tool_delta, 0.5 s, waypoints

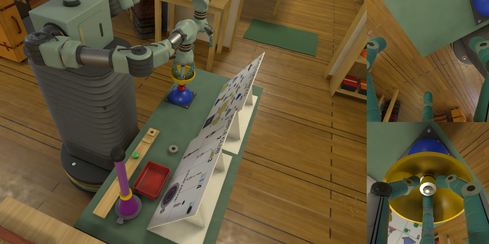R 48 773 1009, 0 100 0, 10 0 100, 28, tips 0 -22 147, 19 11 147, -19 11 147. L 118 725 1214, 0 100 0, -38 0 -92, 133, tips 0 75 147, 64 -37 147, -65 -37 146. Base. Camera 915, 5 74 67, 100 -7 0

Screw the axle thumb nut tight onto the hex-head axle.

R500500500500500365501t500500500i500500500m499500500 L500500500t500500500i500500500m500500501 B500500500
